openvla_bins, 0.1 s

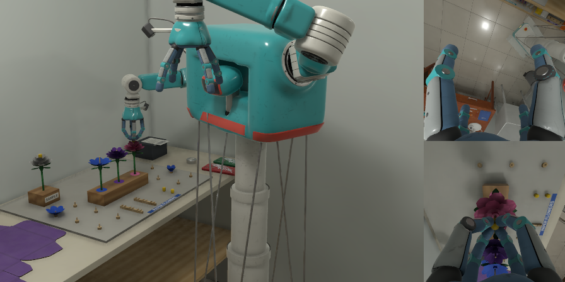R -311 -15 2085, -2 96 30, 26 29 -92, 8, tips 0 -10 123, 12 0 122, 0 11 122, -10 0 122. L -44 -121 1094, 0 96 29, -57 -24 78, 126, tips 0 73 123, 73 0 123, 0 -73 123, -73 0 123. Base. Camera 1590, 0 -96 -29

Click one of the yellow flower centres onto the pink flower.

128 130 129 128 128 128 0 128 128 128 128 128 128 128 128 128 128 128 128 128 128 128 128 128 128 255 128 128 128 128 128 128 128 128 128 128 128 128 128 128 128
